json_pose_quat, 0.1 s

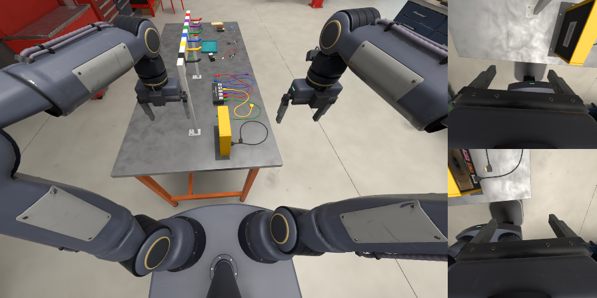R 361 -260 293, 0 0 -100, 0 -100 0, 110. L 420 150 273, 0 0 -100, 0 -100 0, 110. Camera 42 -5 634, 54 -4 -84, -7 -100 0
{"right": {"position": [0.361, -0.260, 0.293], "rotation": [0.000, -1.000, 0.000, 0.001], "gripper": 0.110}, "left": {"position": [0.420, 0.150, 0.273], "rotation": [0.000, -1.000, 0.000, 0.001], "gripper": 0.110}}

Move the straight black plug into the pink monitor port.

{"right": {"position": [0.361, -0.261, 0.293]}, "left": {"position": [0.420, 0.150, 0.274]}}
